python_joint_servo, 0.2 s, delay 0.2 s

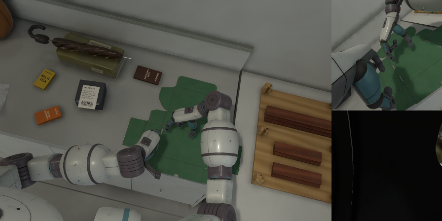R joints 27 38 -8 86 79 -101 -64, 544 -375 60, -25 3 -97, 16 99 -1, 57, tips 22 5 154, 22 110 155, 9 55 93. L joints 42 5 -74 116 -3 -97 59, 427 -249 128, 8 -3 -100, -95 31 -8, 29, tips 24 -24 133, 24 -92 135, 9 -54 93. Torso joints 560. Base. Camera 32 -229 1342, 43 -5 -90, 7 -99 9
right.servo_j([0.468, 0.670, -0.137, 1.500, 1.380, -1.766, -1.125])
right.gripper.move(0.057)
right.move_thumb(0.022, 0.005, 0.154)
right.move_index(0.022, 0.110, 0.155)
right.move_middle(0.009, 0.055, 0.093)
left.servo_j([0.727, 0.094, -1.293, 2.027, -0.045, -1.700, 1.035])
left.gripper.move(0.029)
left.move_thumb(0.024, -0.024, 0.133)
left.move_index(0.024, -0.092, 0.135)
left.move_middle(0.009, -0.054, 0.093)
torso.move(0.560)
base.move(0.000, 0.000, 0.000)

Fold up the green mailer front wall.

right.servo_j([0.467, 0.669, -0.137, 1.498, 1.379, -1.765, -1.126])
right.move_middle(0.008, 0.055, 0.093)
left.servo_j([0.686, -0.015, -1.400, 1.866, -0.129, -1.602, 1.079])
left.gripper.move(0.030)
left.move_thumb(0.024, -0.023, 0.134)
